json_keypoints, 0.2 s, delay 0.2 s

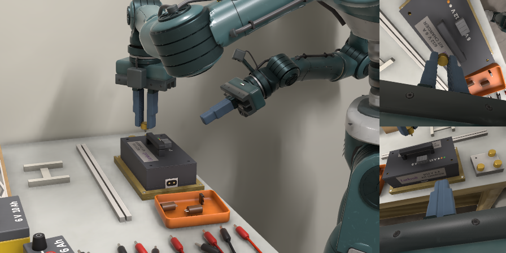R 362 27 99, 63 62 -46, 70 -71 1, 0. L 438 181 123, 1 -1 -100, -100 5 -1, 16. Base. Camera -40 1138 451, 35 -89 -30, -93 -38 3
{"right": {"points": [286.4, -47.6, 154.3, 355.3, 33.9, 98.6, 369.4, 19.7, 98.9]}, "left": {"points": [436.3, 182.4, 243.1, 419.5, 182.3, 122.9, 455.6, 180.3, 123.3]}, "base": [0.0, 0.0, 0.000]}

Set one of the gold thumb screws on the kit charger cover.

{"right": {"points": [286.3, -47.6, 154.4, 355.3, 33.9, 98.6, 369.4, 19.6, 98.9]}, "left": {"points": [395.6, 243.4, 236.2, 382.4, 239.6, 116.0, 411.4, 245.9, 116.3]}}
